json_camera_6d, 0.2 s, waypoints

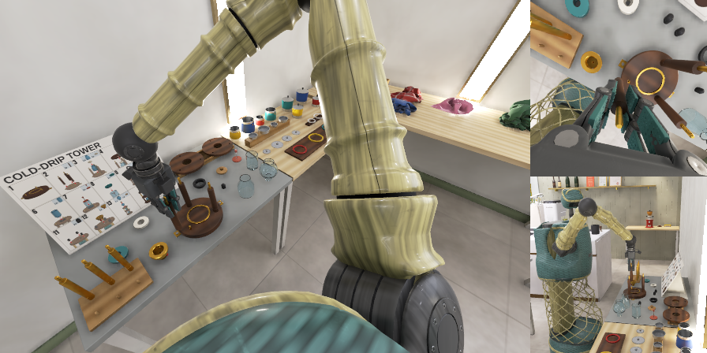R -289 92 614, 0 73 68, 47 -60 65, 18. Camera 670, 0 -73 -68
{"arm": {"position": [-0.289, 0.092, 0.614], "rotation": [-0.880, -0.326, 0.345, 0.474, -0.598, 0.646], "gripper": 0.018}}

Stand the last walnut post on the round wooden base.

{"arm": {"position": [-0.271, 0.088, 0.643], "rotation": [-0.880, -0.325, 0.346, 0.475, -0.603, 0.641], "gripper": 0.000}}
